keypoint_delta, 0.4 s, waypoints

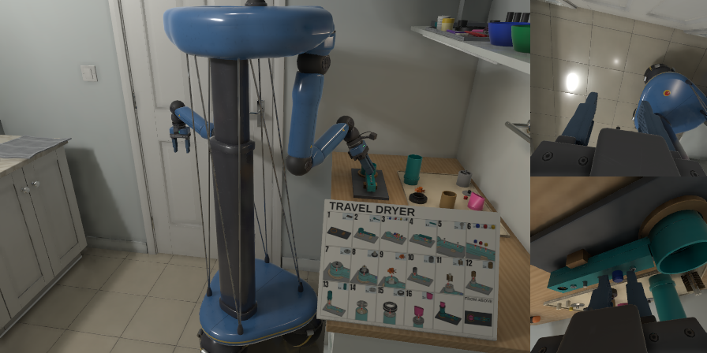R 448 651 1479, 51 83 -23, 42 0 91, 23. L -435 696 1845, 0 100 0, 99 0 -17, 56. Base. Camera 1547, 0 42 91, 100 0 0

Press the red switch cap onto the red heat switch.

R500491500502499504498499496 L500500500 B500500500
